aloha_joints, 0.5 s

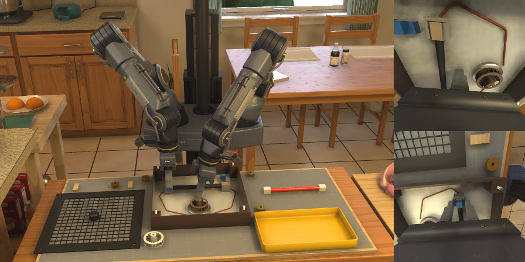R joints 3 45 21 105 -48 49 -43, 447 -114 809, 0 0 -100, -100 -6 0, 28. L joints -14 56 8 94 -22 34 -50, 479 -18 780, 2 -26 -97, 100 6 0, 0. Torso joints 466. Base. Camera 1688 1 1592, -90 -2 -44, -1 100 -2
[-0.236, 0.973, 0.143, 1.633, -0.387, 0.587, -0.867, 0.00, 0.052, 0.785, 0.368, 1.829, -0.845, 0.858, -0.746, 0.25, 0.466, 0.000, 0.000, 0.000]

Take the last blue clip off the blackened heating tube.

[-0.231, 0.994, 0.136, 1.633, -0.393, 0.564, -0.868, 0.00, 0.053, 0.774, 0.376, 1.825, -0.833, 0.872, -0.756, 0.00, 0.465, 0.000, 0.000, 0.000]
